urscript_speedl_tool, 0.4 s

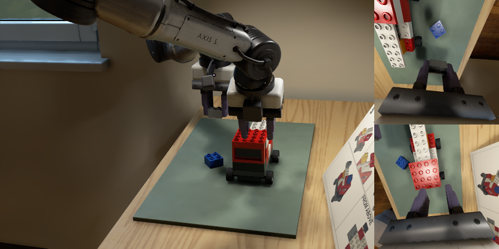R 111 396 920, 9 95 31, 96 0 -26, 37. L 42 417 1093, 0 100 1, -93 0 38, 31. Base. Camera 537, -2 38 92, 100 6 0

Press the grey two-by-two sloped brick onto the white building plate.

speedl(in_tool([0.184, -0.043, 0.088, -0.02, 0.59, 0.02]), a=5) # right
rq_move(221) # right
speedl(in_tool([-0.038, -0.192, 0.017, 0.00, 0.00, -0.24]), a=5) # left
rq_move(207) # left
set_base([0.000, 0.000, 0.000])
